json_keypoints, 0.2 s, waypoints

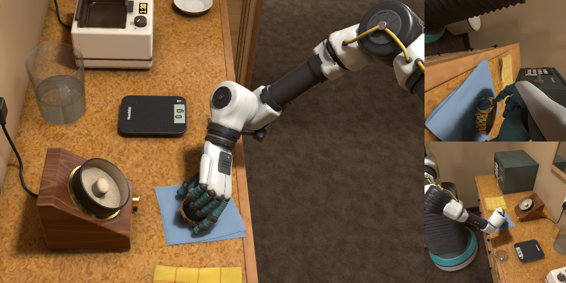R 492 -364 21, 62 20 -76, -30 95 0, 53, tips 14 0 124, 15 93 125, 6 44 72, -10 41 61, -21 39 56. Camera 540 274 917, -8 -67 -74, -100 5 7
{"arm": {"points": [418.5, -387.4, 112.8, 503.5, -398.6, 21.3, 481.5, -329.2, 21.3], "thumb": [14.5, 0.5, 124.5], "index": [15.2, 92.7, 125.3], "middle": [6.0, 43.8, 71.6], "ring": [-9.7, 40.7, 61.4], "little": [-21.4, 39.0, 56.3]}}

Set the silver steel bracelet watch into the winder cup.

{"arm": {"points": [416.9, -387.7, 117.8, 501.9, -398.9, 26.2, 479.9, -329.5, 26.3], "thumb": [14.4, 0.2, 124.5], "index": [15.2, 92.4, 125.3], "middle": [6.0, 44.1, 73.1], "ring": [-9.8, 41.9, 64.5], "little": [-20.7, 38.9, 58.9]}}
